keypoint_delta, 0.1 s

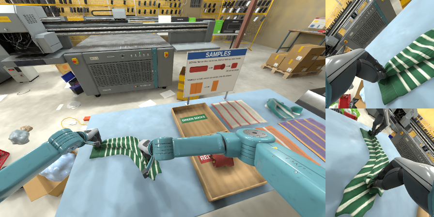R -79 532 242, 0 100 0, -69 0 72, 0, tips 15 38 125, 22 50 126, 6 50 125. L -346 533 310, 0 100 0, 22 0 -98, 0, tips 15 -37 125, 22 -49 125, 2 -47 124. Base. Head 0 42. Camera 1384, 0 67 74, 100 0 0

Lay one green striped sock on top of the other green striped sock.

R497506487500499499500499499t505540479i496475487m499488493 L496505487499500499499500499t505463481i497523487m503510495 B500500500 E501499
